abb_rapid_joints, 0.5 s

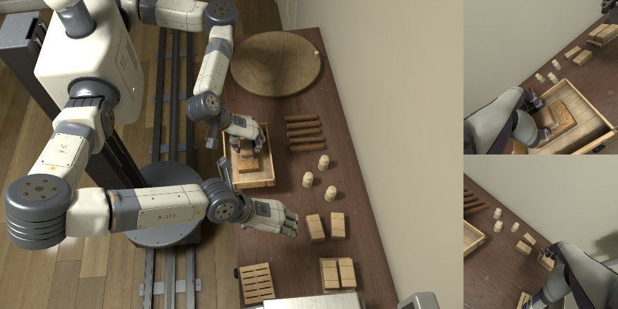R joints -3 117 -17 115 89 -27 29, 480 -448 988, 0 0 -100, 100 4 0, 96, tips 15 -12 123, 21 105 124, 4 107 126, -13 107 121, -28 104 102. L joints 83 -10 -94 94 47 -97 102, 443 -185 931, 0 0 -100, -100 0 0, 33, tips 14 -21 125, 21 -69 126, 4 -70 126, -12 -70 121, -28 -65 109. Torso joints 683. Base. Camera 448 -794 1861, -5 54 -84, 100 -5 -9
T_ROB_R: MoveAbsJ [-3.3,116.6,-17.1,114.7,88.6,-26.7,29.4], vmax, fine, tool0;
T_ROB_R: g_MoveTo 96.0;
T_ROB_R: Set_thumb [15.3,-12.5,122.9];
T_ROB_R: Set_index [21.0,105.3,124.2];
T_ROB_R: Set_middle [3.9,106.6,125.6];
T_ROB_R: Set_ring [-12.8,107.1,121.4];
T_ROB_R: Set_little [-28.2,104.4,102.2];
T_ROB_L: MoveAbsJ [82.6,-10.3,-93.7,93.5,46.6,-96.9,102.5], vmax, fine, tool0;
T_ROB_L: g_MoveTo 33.3;
T_ROB_L: Set_thumb [14.4,-21.0,124.5];
T_ROB_L: Set_index [21.2,-69.0,125.7];
T_ROB_L: Set_middle [4.1,-69.6,125.7];
T_ROB_L: Set_ring [-12.2,-69.5,121.5];
T_ROB_L: Set_little [-27.6,-65.3,109.3];
Set_torso [683.1];
Set_base [0.0,0.0,0.0];

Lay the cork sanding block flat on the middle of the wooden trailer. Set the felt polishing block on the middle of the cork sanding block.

T_ROB_R: MoveAbsJ [-3.2,116.6,-17.2,114.7,88.6,-26.7,29.4], vmax, fine, tool0;
T_ROB_R: Set_thumb [15.3,-12.7,123.4];
T_ROB_R: Set_index [21.0,105.7,124.7];
T_ROB_R: Set_middle [3.9,106.8,125.6];
T_ROB_R: Set_ring [-12.7,106.4,121.3];
T_ROB_R: Set_little [-28.3,104.8,102.3];
T_ROB_L: MoveAbsJ [83.4,-10.2,-92.5,93.9,47.5,-97.8,102.0], vmax, fine, tool0;
T_ROB_L: g_MoveTo 39.8;
T_ROB_L: Set_thumb [14.4,-17.7,124.6];
T_ROB_L: Set_index [21.1,-73.5,125.8];
T_ROB_L: Set_middle [4.1,-73.8,125.8];
T_ROB_L: Set_ring [-12.2,-72.6,121.5];
T_ROB_L: Set_little [-27.6,-70.3,109.4];
Set_base [0.0,0.1,0.0];
